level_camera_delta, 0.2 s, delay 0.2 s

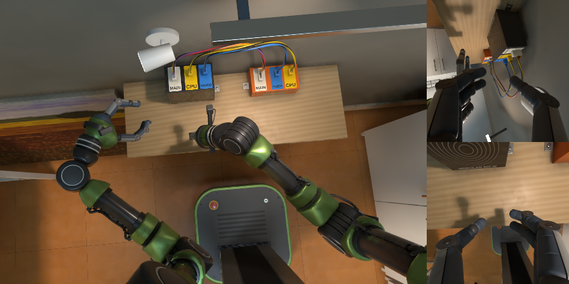R -10 1008 163, -3 97 24, 99 -1 13, 40, tips 0 -29 145, 12 28 146, -12 28 146. L -202 880 191, 71 50 49, -37 -33 87, 40, tips 0 29 146, 12 -28 146, -12 -28 146. Base. Camera 1952, 0 99 13, 100 0 0

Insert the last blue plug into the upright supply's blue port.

done
